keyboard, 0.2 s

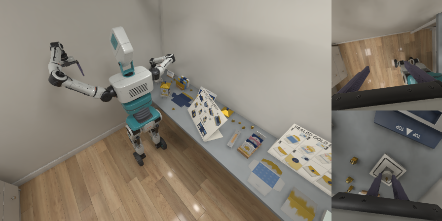R -144 1044 1639, 17 96 21, -77 0 63, 35. L -808 644 1034, 0 100 0, 79 0 61, 128. Base. Camera 1909, -2 72 69, 100 3 0

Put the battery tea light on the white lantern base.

R> a1 f4 w1 x3
